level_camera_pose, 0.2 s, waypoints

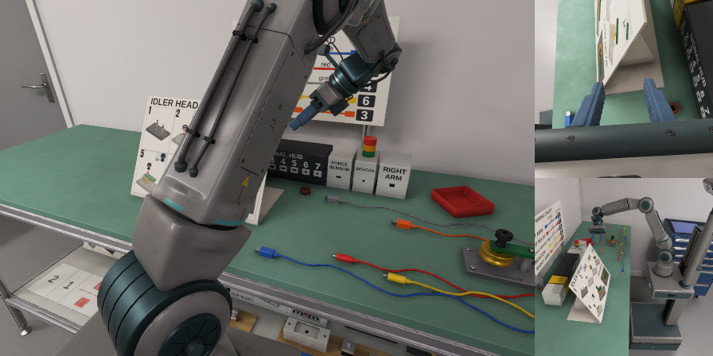R 71 227 724, -68 71 21, 42 12 90, 45. Base. Camera 468, -1 46 89, 100 2 0
R518557431432571521542512590045 B500500500

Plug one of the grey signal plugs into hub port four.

R515558433424562517541527587045
